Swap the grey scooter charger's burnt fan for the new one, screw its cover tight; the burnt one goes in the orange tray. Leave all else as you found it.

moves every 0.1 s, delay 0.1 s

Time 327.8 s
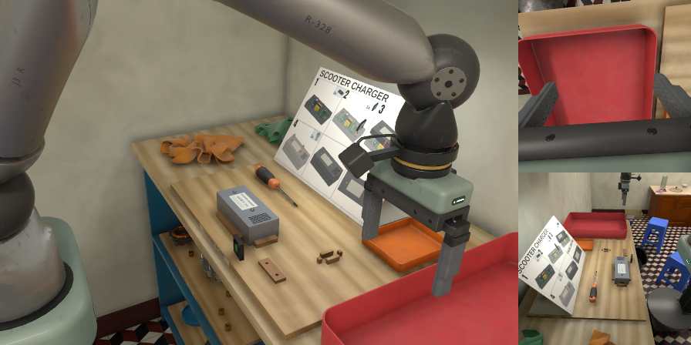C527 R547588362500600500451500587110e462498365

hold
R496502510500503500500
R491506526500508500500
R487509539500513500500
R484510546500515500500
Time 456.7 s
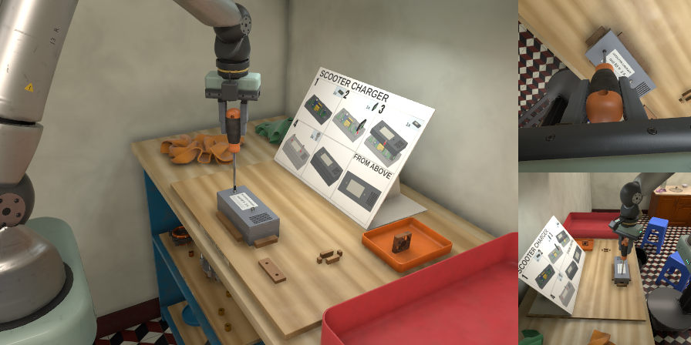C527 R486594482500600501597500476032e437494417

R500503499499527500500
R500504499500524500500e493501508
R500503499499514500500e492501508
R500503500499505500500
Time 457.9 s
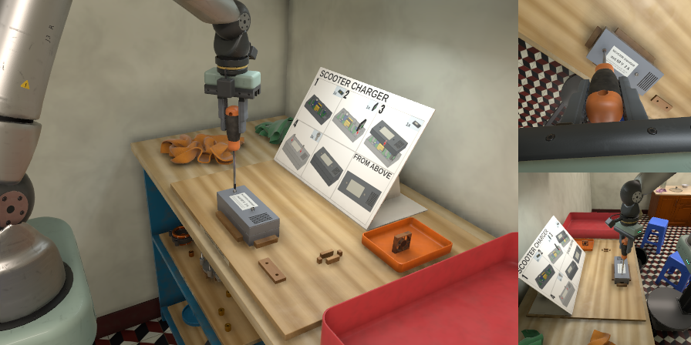C527 R486592482500600500599500487032e436494418

R501500501500447500500
R501499501501447500500
R501500501500447500500
R500500500500447500500
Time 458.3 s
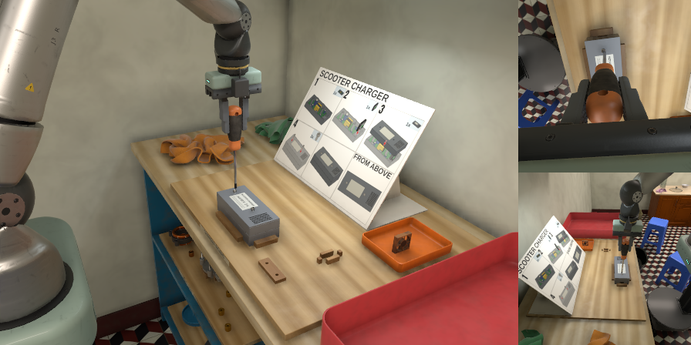C527 R487592482500600500577500564032e439494416

R500500501500447500500
R500500501500447500500
R500500501500447500500
R500500501500446500500
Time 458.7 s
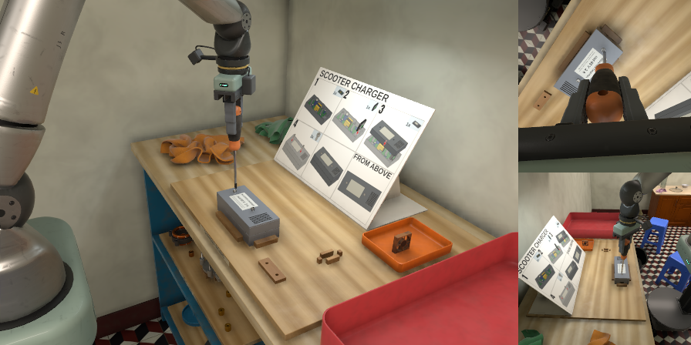C527 R487593482500600500517500599032e442494414

R500500500500446500500
R500500500499446500500
R499500501499447500500
R499500501500447500500e512503492
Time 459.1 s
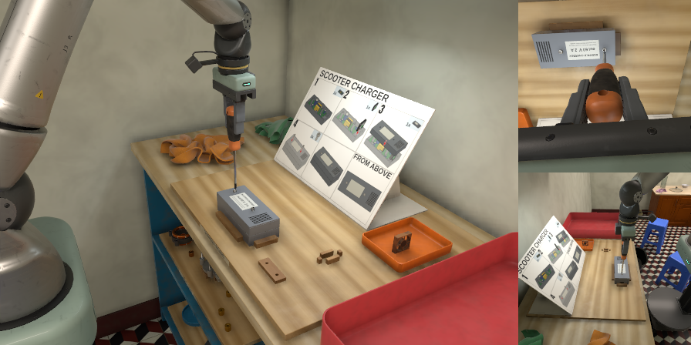C527 R487592483500600500438500579032e446495412

R499500500500447500500
R500500499500447500500
R499500500500446500500
R499500500500446500500
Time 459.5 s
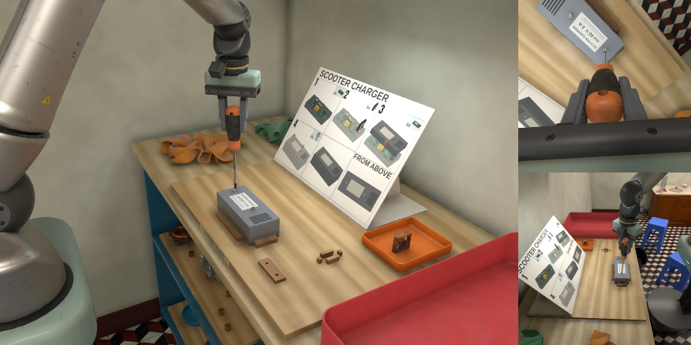C527 R486593483500600500400500498032e452496408

R499500500500447500500
R499500500500447500500
R499500499500446500500
R499500499500447500500
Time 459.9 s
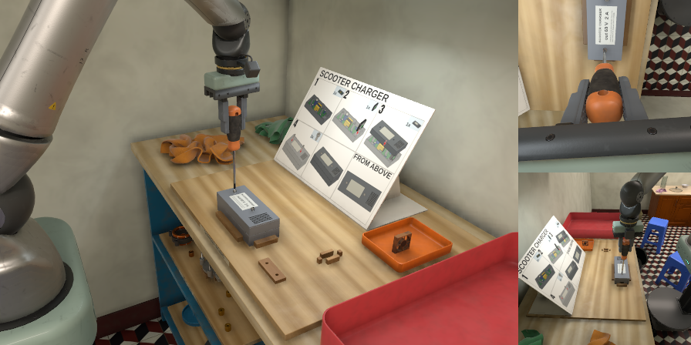C527 R486593483500600500426500432032e455497406

R500500499500447500500
R500500499500447500500e517507490
R500500499500447500500
R500500499500446500500
